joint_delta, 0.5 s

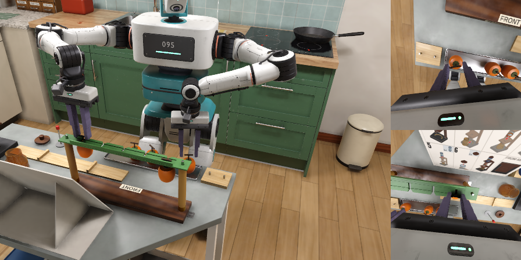R joints 101 31 -93 78 -81 94 -127, 538 -174 223, 0 0 -100, -9 -100 0, 30. L joints 99 39 -111 119 -91 74 -87, 376 143 93, 0 0 -100, 25 -97 0, 43. Torso joints 337. Base. Camera 1328 354 806, -83 -17 -53, -22 98 3

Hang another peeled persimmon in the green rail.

R493481499455495499474513 L500500500499500500500491 B500500500
